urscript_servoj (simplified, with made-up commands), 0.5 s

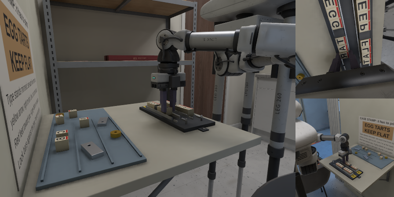R joints -72 96 78 134 78 94 27, 578 24 42, 1 0 -100, -100 0 -1, 25. Torso joints 588. Base. Camera 913 515 194, -45 -87 -20, -88 47 -2
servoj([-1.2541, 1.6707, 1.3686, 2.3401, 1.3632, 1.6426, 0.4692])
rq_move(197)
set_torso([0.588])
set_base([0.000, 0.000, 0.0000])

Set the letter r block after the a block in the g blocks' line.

servoj([-1.2519, 1.6654, 1.3828, 2.3434, 1.3768, 1.6350, 0.4661])
rq_move(216)
set_base([0.000, 0.000, 0.0001])
